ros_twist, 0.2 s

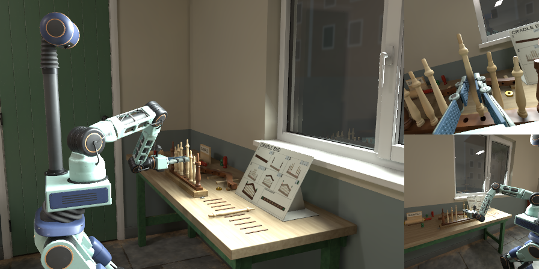R 574 426 162, 99 13 -1, 13 -99 1, 16. Base. Camera -91 -1441 592, 38 92 -15, 93 -38 0

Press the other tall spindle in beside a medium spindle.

twist: {linear: {x: 0.001, y: -0.002, z: -0.027}, angular: {x: 0.01, y: -0.02, z: 0.00}}
gripper: {position: 0.000}
cmd_vel: {linear: {x: 0.000, y: 0.000}, angular: {z: 0.00}}
